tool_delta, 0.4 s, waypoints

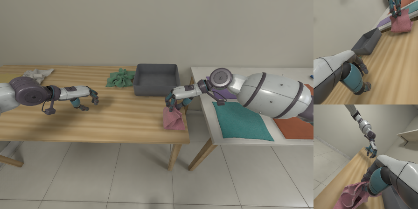R 81 472 390, -34 94 2, -94 -34 3, 2, tips 18 42 154, 31 62 155, 6 67 155. L -364 489 425, 0 98 17, -64 13 -76, 31, tips 22 -33 153, 30 -84 154, 6 -84 154. Base. Head 0 49. Camera 1394, 0 75 66, 100 0 0

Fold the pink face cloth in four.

R500500500500500500498t506532488i498481491m501489495 L500500500500500500501t500500500i500499500m500500500 B500500500
